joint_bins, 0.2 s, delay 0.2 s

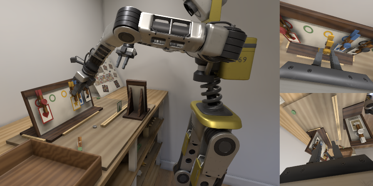R joints 79 75 -69 107 103 -72 -39, 458 -284 267, 29 43 -86, -92 37 -12, 34. L joints 101 5 -123 69 79 -42 62, 626 -11 173, 57 -15 -81, -26 -97 0, 24. Torso joints 484. Base. Camera 277 785 406, 5 -96 -27, -100 -6 2

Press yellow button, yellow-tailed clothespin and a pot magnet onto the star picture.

120 142 130 118 142 139 103 78 127 128 129 126 129 128 126 0 128 128 128 128
